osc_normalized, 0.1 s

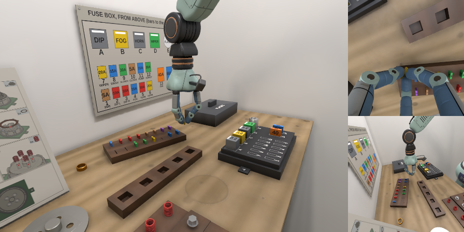R 469 -187 90, 1 0 -100, 91 41 1, 3, tips 0 -12 146, 6 5 145, -8 5 145. Base. Camera 241 308 282, 44 -84 -31, -89 -45 -4

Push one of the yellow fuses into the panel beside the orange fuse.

[-0.096, -0.027, 0.013, -0.012, 0.004, -0.202, 1.00, 0.000, 0.000, 0.000, 0.000, 0.000, 0.000, 0.000, 0.000, 0.000, 0.000, 0.000, 0.000]
